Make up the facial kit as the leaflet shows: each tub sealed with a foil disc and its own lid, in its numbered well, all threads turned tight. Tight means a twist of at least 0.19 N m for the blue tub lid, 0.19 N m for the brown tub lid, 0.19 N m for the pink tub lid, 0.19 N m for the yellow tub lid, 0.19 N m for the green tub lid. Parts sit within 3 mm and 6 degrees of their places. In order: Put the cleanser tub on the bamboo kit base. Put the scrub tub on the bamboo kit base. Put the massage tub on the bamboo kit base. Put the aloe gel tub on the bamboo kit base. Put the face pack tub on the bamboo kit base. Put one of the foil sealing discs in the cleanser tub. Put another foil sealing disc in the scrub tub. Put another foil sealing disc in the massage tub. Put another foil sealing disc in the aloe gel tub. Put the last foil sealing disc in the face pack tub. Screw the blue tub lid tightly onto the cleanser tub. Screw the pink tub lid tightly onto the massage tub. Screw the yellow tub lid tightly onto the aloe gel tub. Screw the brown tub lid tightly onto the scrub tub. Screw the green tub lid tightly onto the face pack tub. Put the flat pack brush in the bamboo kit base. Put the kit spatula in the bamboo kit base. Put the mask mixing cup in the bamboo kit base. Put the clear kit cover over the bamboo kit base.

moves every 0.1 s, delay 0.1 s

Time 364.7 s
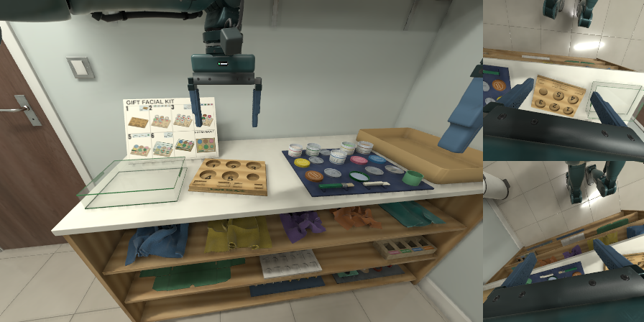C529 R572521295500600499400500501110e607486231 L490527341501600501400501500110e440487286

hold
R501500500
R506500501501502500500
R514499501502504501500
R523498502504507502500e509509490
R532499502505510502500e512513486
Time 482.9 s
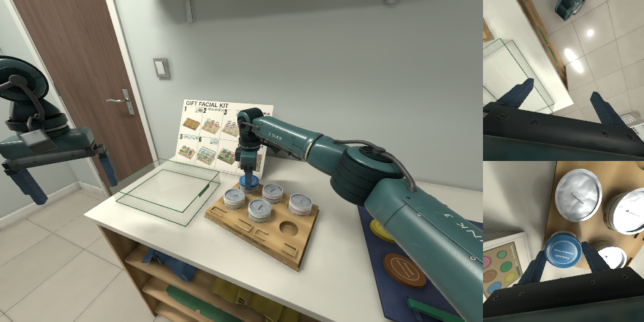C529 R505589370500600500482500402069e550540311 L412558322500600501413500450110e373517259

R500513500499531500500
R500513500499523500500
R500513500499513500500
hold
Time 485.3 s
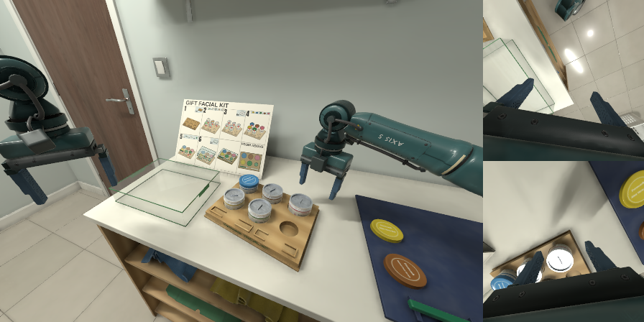C529 R556580347501600501573500432081e603540294 L412558321500600500413500450110e373517258

R555501475499449499500
R554501475499450499500
R554500475499449499500
R554500475500449499500
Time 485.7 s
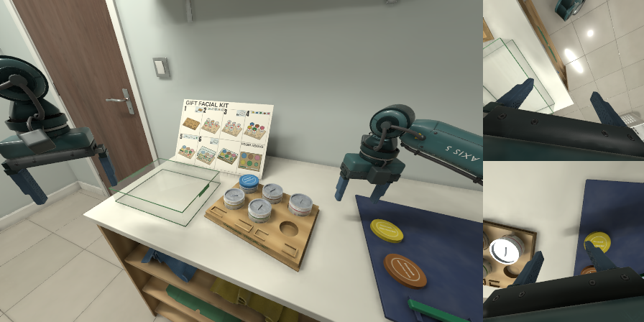C529 R579581336500600501600500498081e619542278 L412558321500600500413500450110e373517258

R554500476500449499500
R555501476500449499500
R555501475499449499500
R554500475499449499500
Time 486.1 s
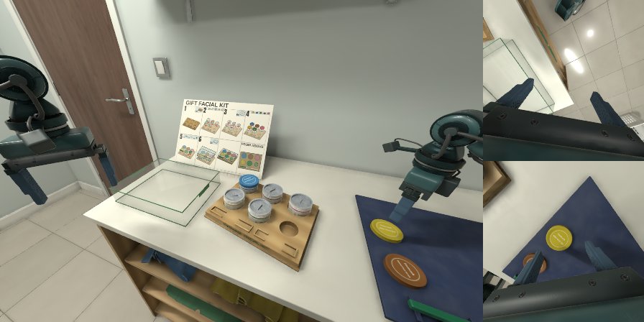C529 R602581326499600502576500565081e629543260 L412558321500600500413500450110e373517258

R554500475500448499500
R554501476500448499500
R554500476500449499500
R554500476500449499500
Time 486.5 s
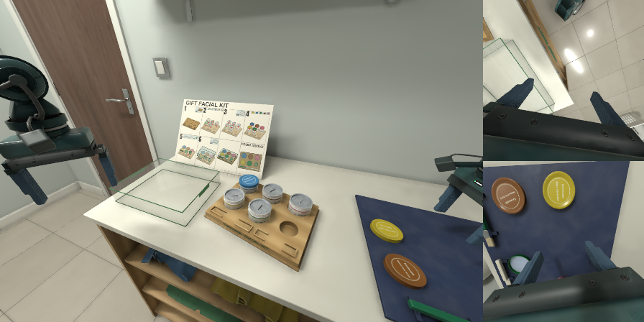C529 R624581316499600501513499599081e633543244 L412558321500600500413500450110e373517258

R554500475500450499500
R555501475500452499500
R554503476500457499500
R546510479500468499500
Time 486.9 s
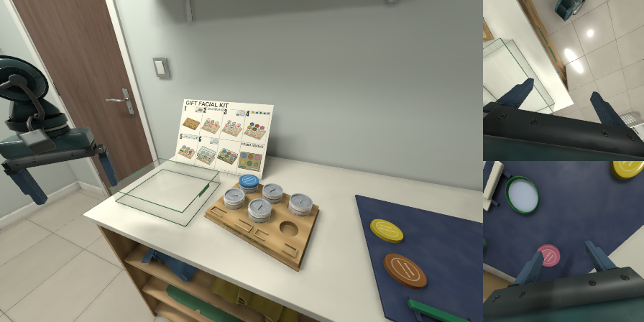C529 R647581305498600501446499584081e633543234 L412558321500600500413500450110e373517258

R536517483499480499500
R520519491499491499500
R508517497
R502511500
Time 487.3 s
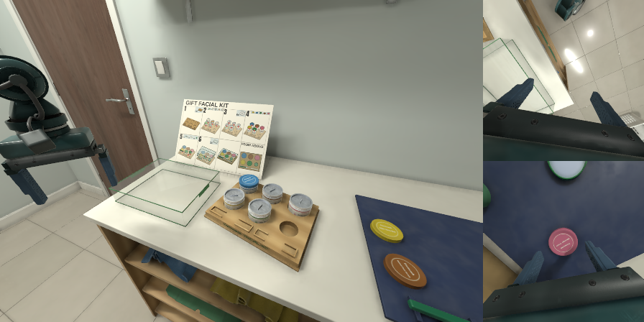C529 R660587299499600499427500568081e633542231 L412558321500600500413500450110e373517258

hold
hold
hold
hold
R499507500
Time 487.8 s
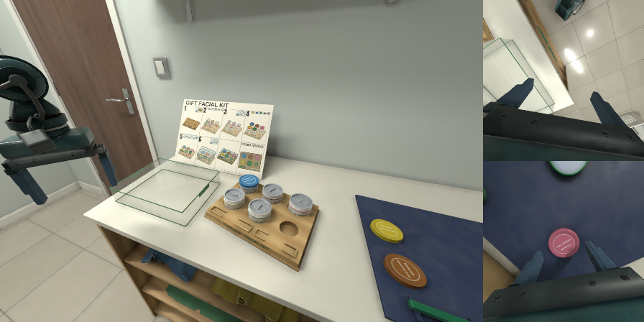C529 R660589299499600499427500568081e633542230 L412558321500600500413500450110e373517258

R499515500501500500500
R499517500
R500515500
R500512500500500499500
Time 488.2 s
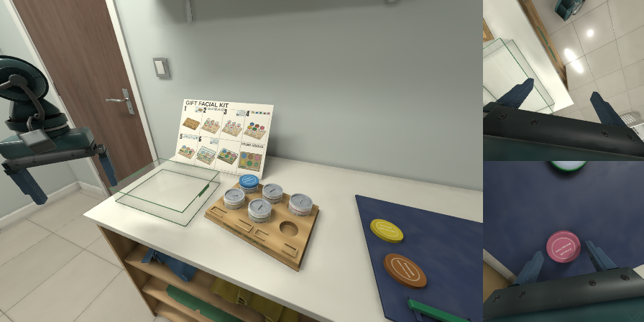C529 R660594299499600500427499568081e633542230 L412558321500600500413500450110e373517258

R500510500
R500506500
hold
R500500500
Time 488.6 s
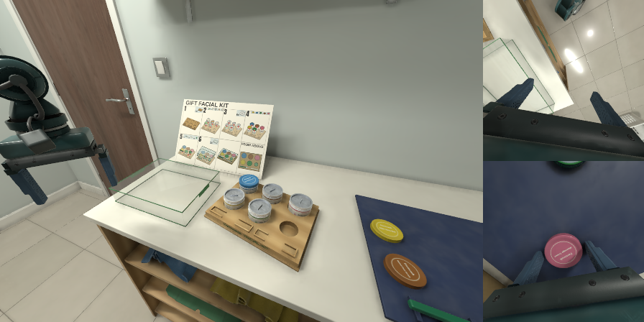C529 R660598299500600500427500568081e633542229 L412558321500600500413500450110e373517258

R500500500500500500477
hold
hold
hold
hold
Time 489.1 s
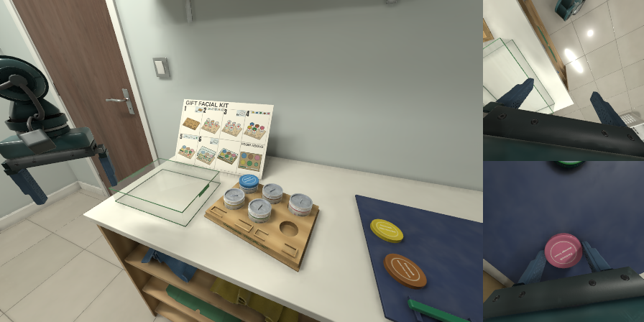C529 R660598299500600500427500568069e633542229 L412558321500600500413500450110e373517258

hold
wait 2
R500487500
R498473501500499500500
R488462504500495500500
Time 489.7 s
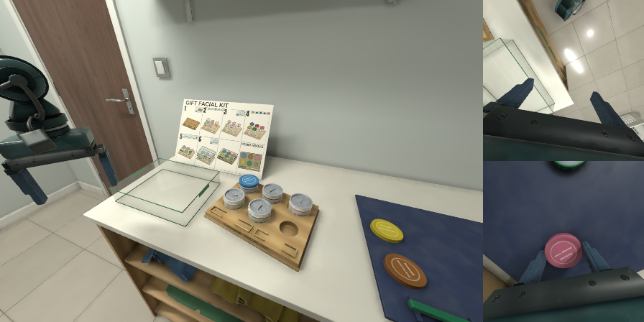C529 R660594299500600500427500568068e633542229 L412558321500600500413500450110e373517258

R475460509500491500500
R459468516500486500500
R446480521499482500500
R439490524499479500500
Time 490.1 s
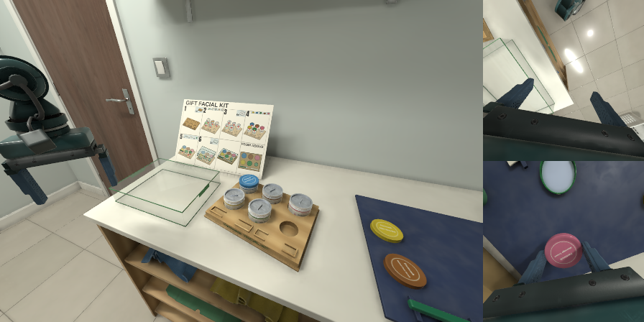C529 R647580304500600501417500556068e633542232 L412558322500600500413500450110e373517258

R437494525500478500500
R437495524500479500500
R437495524500479501500
R438494524500479501500e493501539
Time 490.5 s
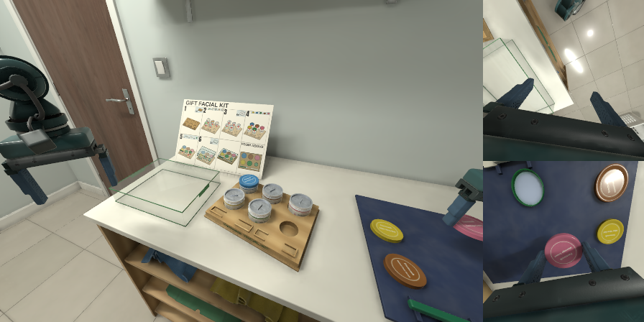C529 R621577314501600500404501528068e633543242 L412558321500600500413500450110e373517258

R438494524500479500500e491500543
R437494524500479500500e486499546 Le501499500
R437495524500478500500e482501548
R437494525500478500500e478499550
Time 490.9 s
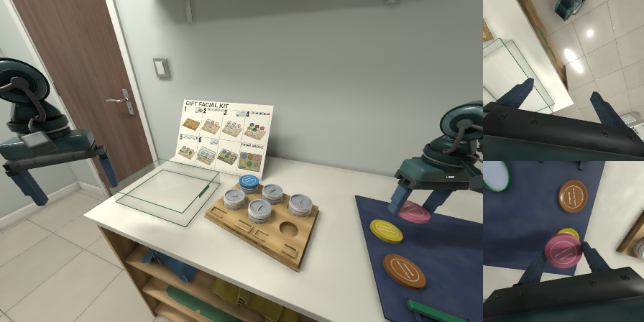C529 R595575324500600500400500498068e629544259 L412559321500600500413500450110e373516258

R438494524500479501500e474491547 Le501498500
R438494524500479501500e471481543
R438494524500479500500e467482542
R440494523500481500500e463487541 Le499503502
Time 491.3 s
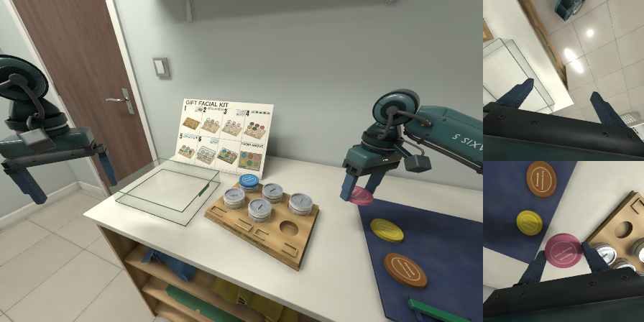C529 R569572335500600499406500467068e618539279 L412558321500600500413500450110e373515258

R443496522500483500500e462484535
R452501519501488500500e466486527
R464504515501494501500
R479511508500498501500
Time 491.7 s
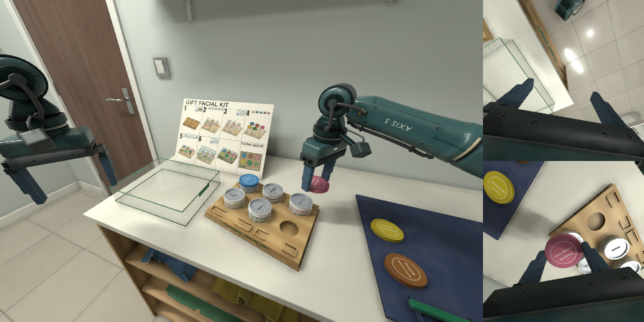C529 R547572343501600500415500448068e602533294 L412558321500600500413500450110e373517258

R491514504
R498510501
R500503500501500500500
hold
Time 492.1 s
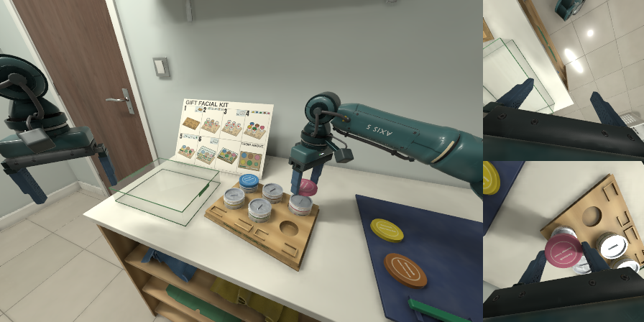C529 R543576345500600499415500447068e598535297 L412558321500600500413500450110e373517258

hold
R500511499503500501500
R500521497506500501500
R501524497507500501500
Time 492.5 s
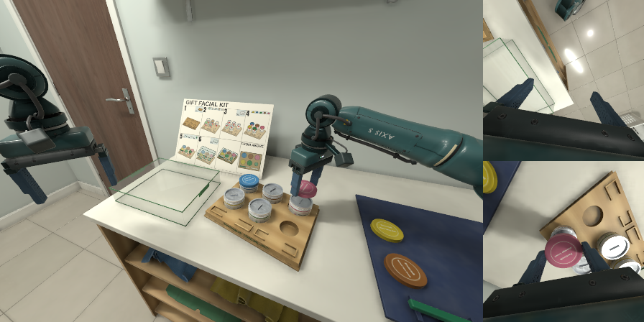C529 R543579344499600503415501447068e599535297 L412558321500600500413500450110e373517258

R500519498506500501500
R500513499504500501500
R500507500
R499503503
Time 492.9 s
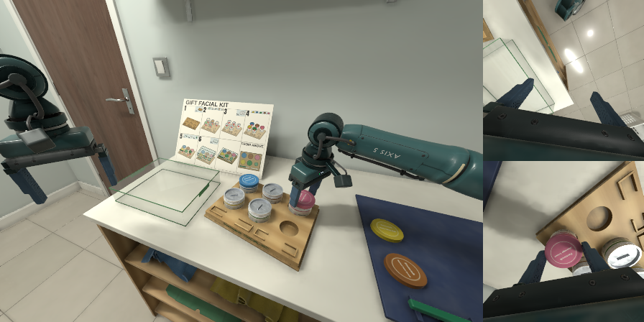C529 R543586344498599510415504447068e603540294 L412558321500600500413500450110e373517258

R498502504499500499500
R498501504499500496500
R500501502498500494500
R501501501497500495500
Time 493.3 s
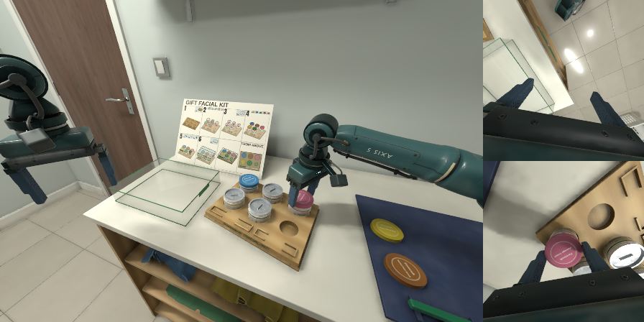C529 R542586345502600509415506447068e602540295 L412558321500600500413500450110e373517258

R503502500496500498500
R502502500495500502500
R502503500494500505500
R501503500496500504500
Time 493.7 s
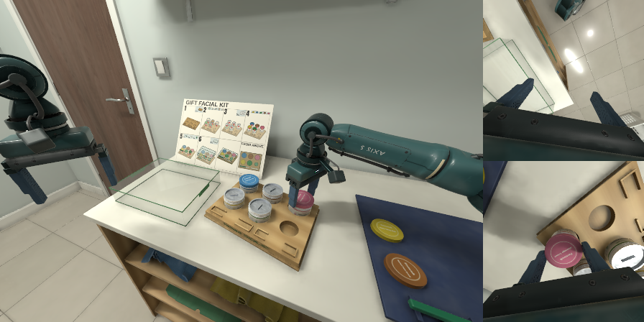C529 R543587345502600502415503447068e600539297 L412558321500600500413500450110e373517258

R500502500
hold
hold
R501503500500511499500
R500506500500529500500
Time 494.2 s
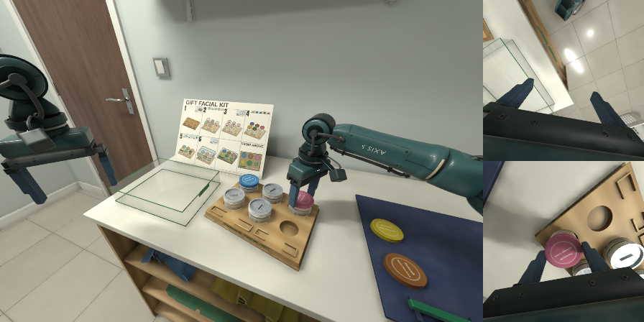C529 R543587345499600500415499448068e600540297 L412558321500600500413500450110e373517258

R500509500500543500500
R500510500500549500500
R500511500500549500500
R500511500499549500500
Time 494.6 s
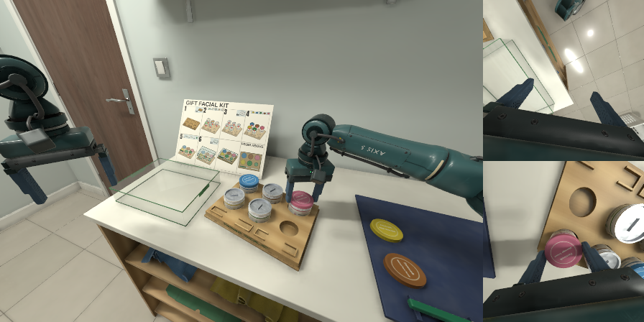C529 R543588345499600501400499505068e600541297 L412558322500600501413500450110e373517259

R500512500499549500500
R500512500499549501500
R500512500500549501500
R500512500500549501500
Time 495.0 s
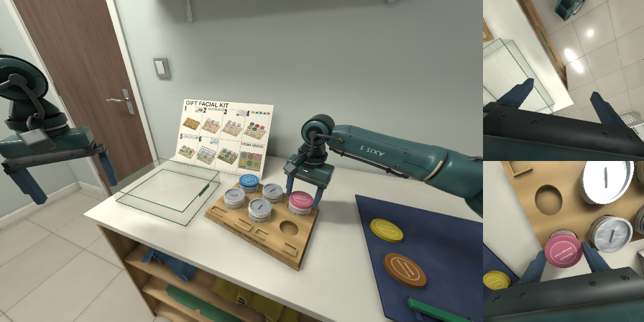C529 R543588345500600501427499568068e600541297 L412558322500600501413500450110e373517259

R500512500500549501500
R500511500500549501500
R501511500500549501500
R501512500500550501500
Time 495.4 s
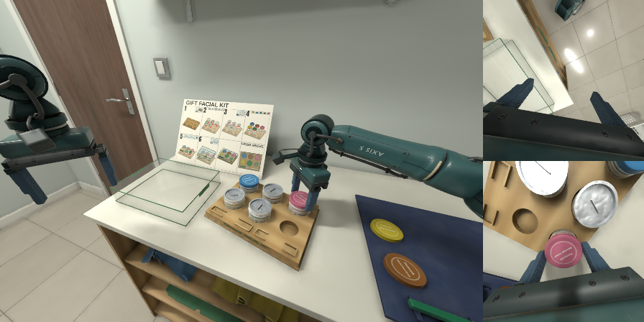C529 R543588345500600501487499599068e600541297 L412558322500600501413500450110e373517259

R501512500500549501500
R501512500500549501500
R501512500500549500500
R501512500499549500500
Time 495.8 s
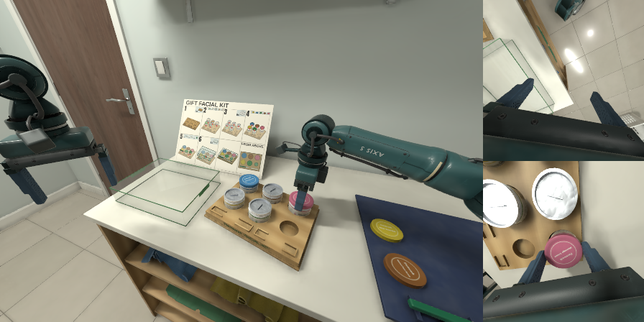C529 R543588345499600501555500584069e600542297 L412558322500600501413500450110e373517259

R501512500499549500500
R501512500499550500500
R501512500499549500500
R501512500499549501500
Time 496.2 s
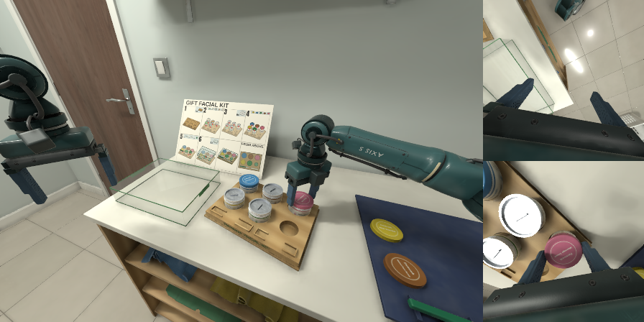C529 R543588346500600501596500529068e600542298 L412558322500600501413500450110e373517259

R501512500500549501500
R501512499500550501500
R501512499499550501500
R501512500499549501500
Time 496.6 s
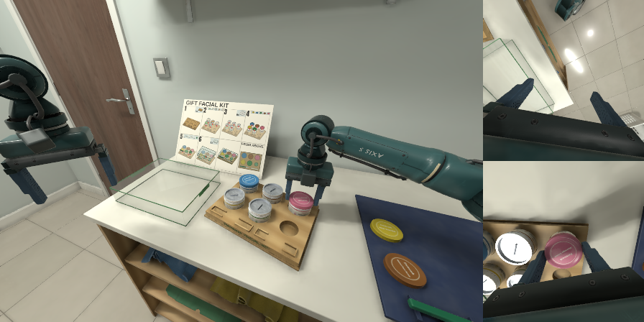C529 R543588345500600501592500460069e600542297 L412558322500600501413500450110e373517259

R501511500499549500500
R501512500499550500500
R501512499499550501500
R501512499499549501500
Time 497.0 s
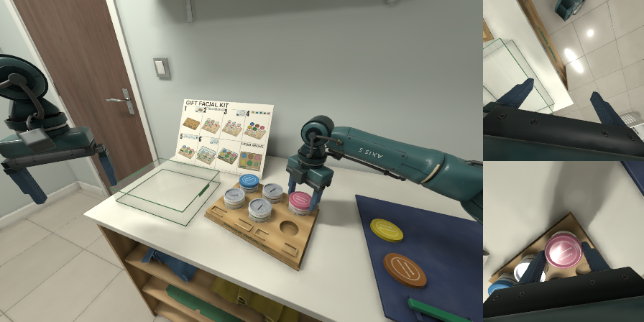C529 R543588345500600501545501411068e600543298 L412558322500600501413500450110e373517259

R501512499499549501500
R501512499499549500500
R501512500499542500510
R501512500499524500500
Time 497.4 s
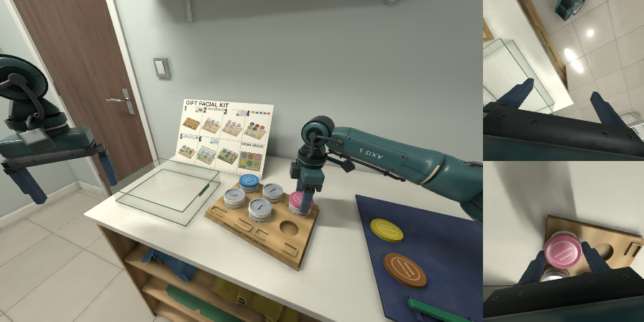C529 R543589345500600500478500402069e600544297 L412558322500600501413500450110e373517259

hold
R499497499501501500500
R499495499501493500500
R500494500500475500500
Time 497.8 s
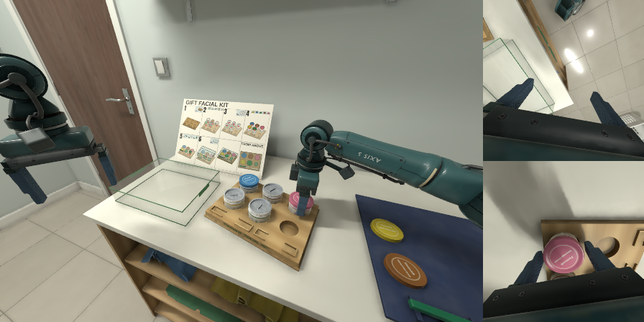C529 R543591345500600500466500406078e600545297 L412558321500600500413500450110e373517258

R500494500500458500500
R500495501500452500500
R500497500500451499500
R500499500500451499500
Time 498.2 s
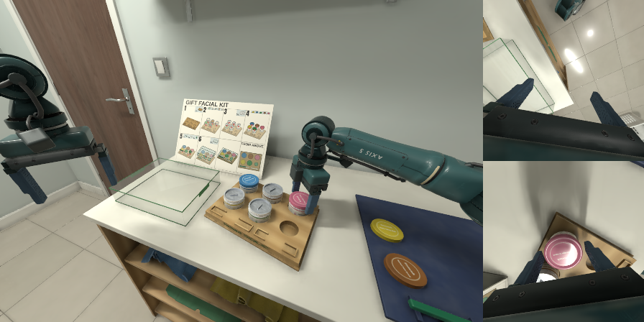C529 R543589345500600500523500403078e600544297 L412558321500600500413500450110e373517258

R500500500500451499480
R500500500500464500500
R500500500500483500500
hold
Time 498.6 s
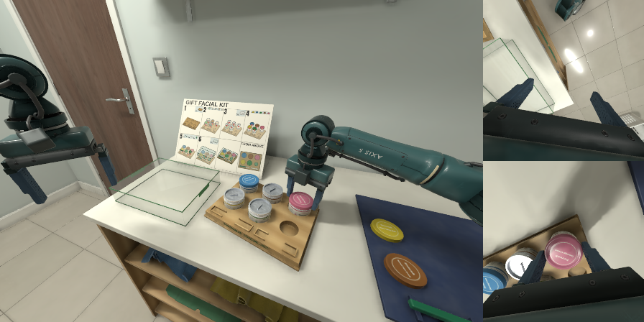C529 R543589345500600500572500431069e599544297 L412558321500600500413500450110e373517258

R500502501
R500505501
R500508500
R500510500
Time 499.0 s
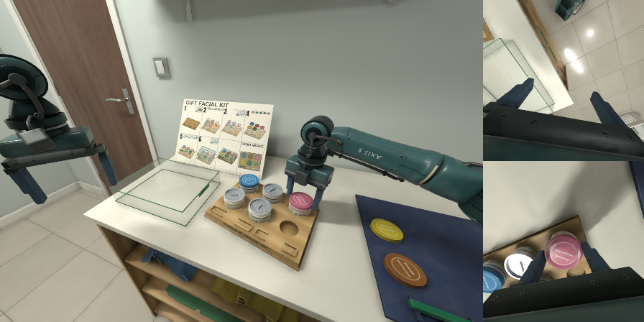C529 R543589345501600500573500432068e599544298 L412558322500600501413500450110e373517259

R500511500
hold
R500512501
R500512500500509500500
R501512500500521501500
R501512500500529501500
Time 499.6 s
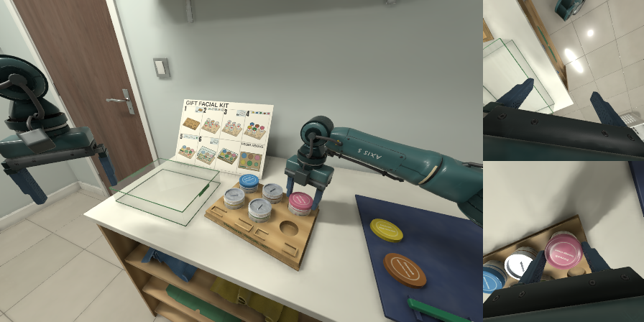C529 R543589345501600500570500429068e599544298 L412558322500600501413500450110e373517259

R500512500500531501500
R500512500499535500500
R500512500499540500500
R500512500500541501500
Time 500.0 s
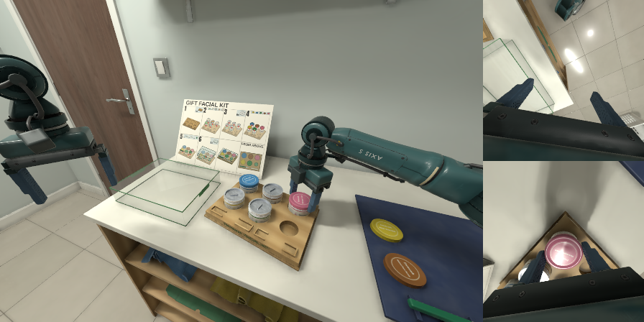C529 R543589345500600500534500406068e599545298 L412558322500600501413500450110e373517259

R500512501500539501500
R500512501499534501500
R500512500499529500500
R500512500499519500500
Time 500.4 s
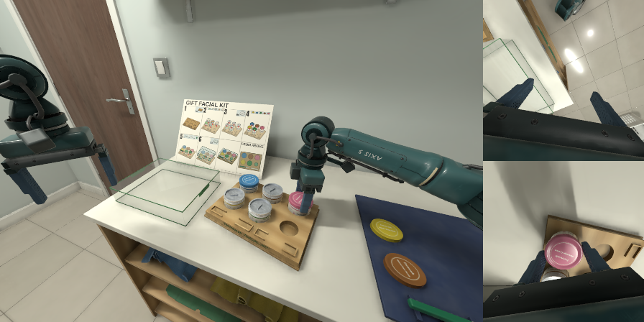C529 R543589345500600501482501402069e600545298 L412558322500600501413500450110e373517259

R500512499499509500500
R501512499499504500500
hold
hold
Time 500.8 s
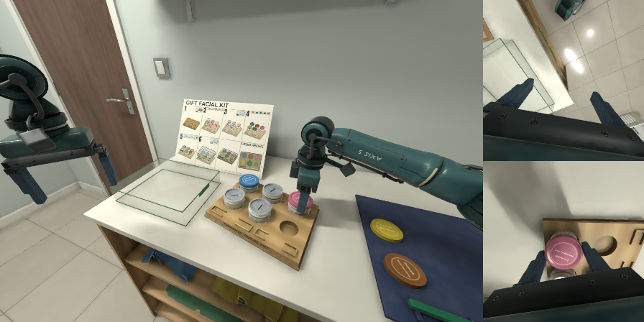C529 R543589345500600501467501406068e600545298 L412558322500600501413500450110e373517259

R501508499
R501503499499502500510
R501502499499501500509
R500501499
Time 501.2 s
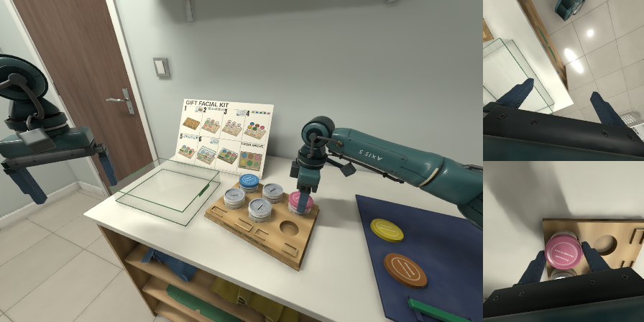C529 R543589345500600501466500406070e600545297 L412558321500600500413500450110e373517258

hold
hold
R501493500
R502483500500499500504
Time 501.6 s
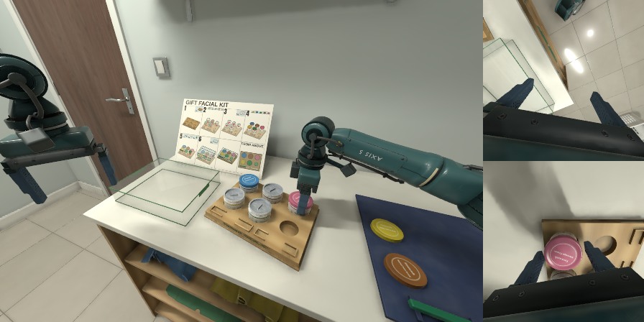C529 R543589345500600500465500406077e600545297 L412558321500600500413500450110e373517258

R511478497500490500500
R523481492500478499500
R534489488500466499500
R538495487499459499500
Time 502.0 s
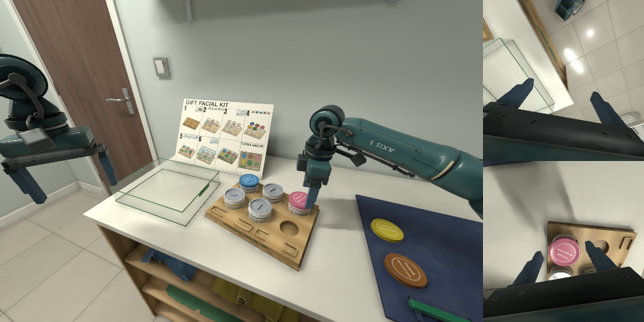C529 R548582343500600500480500402081e603542295 L412558321500600500413500450110e373517258

R540498486499455499500
R540500486500454499500
R540501486500453499500
R540501487499453499500
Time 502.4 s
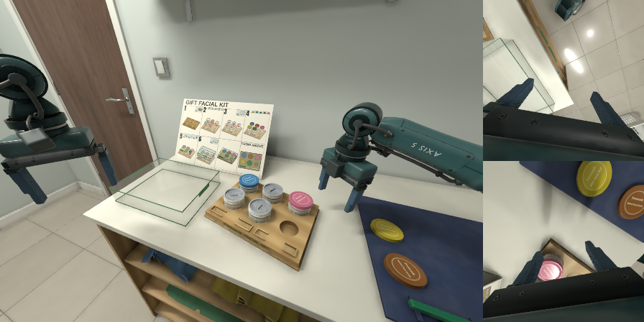C529 R564580338501600500540500409081e614543285 L412558321500600500413500450110e373517258

R540500487499454499500e521497470
R539500486500454499500
R539501486500454499500
R539505487499454499500
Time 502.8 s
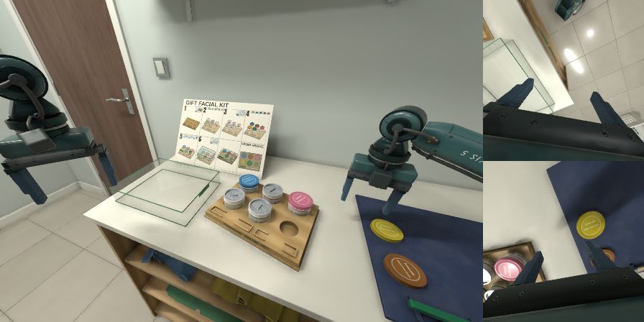C529 R580580332501600501588499453081e622543273 L412558321500600500413500450110e373517258

R534510489499460499500
R527516491500468500500
R517519494500480500500
R508517497500491500500
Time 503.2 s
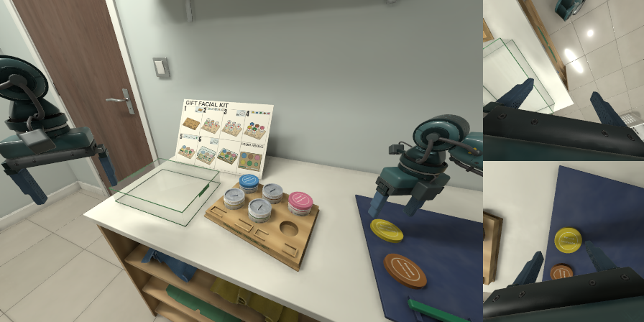C529 R594584327501600501600499508081e628544262 L412558321500600500413500450110e373517258

R502511500
R500505500
hold
R500500500
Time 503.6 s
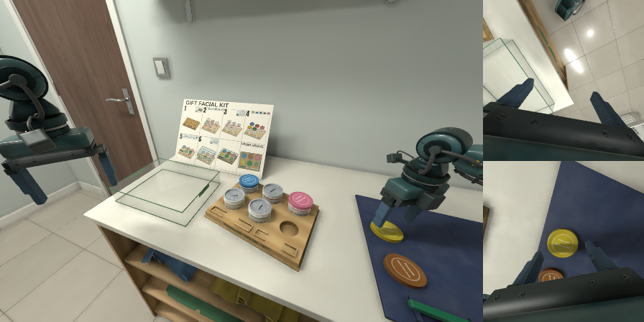C529 R597589326501600501599499516081e629545260 L412558321500600500413500450110e373517258

hold
R500505501
R499512501
R499516501
R499515501
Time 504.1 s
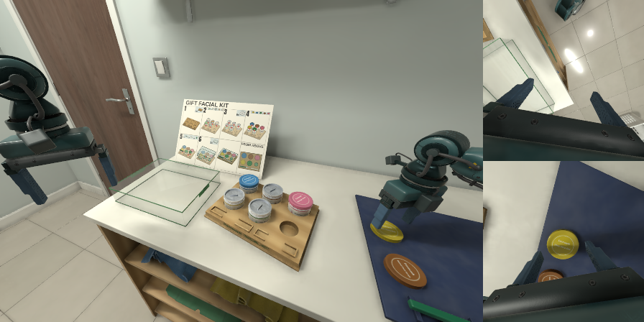C529 R597592326501600500599499516081e629546260 L412558321500600500413500450110e373517258

R500513500499500500500
R500511500
R500507500
R500503500
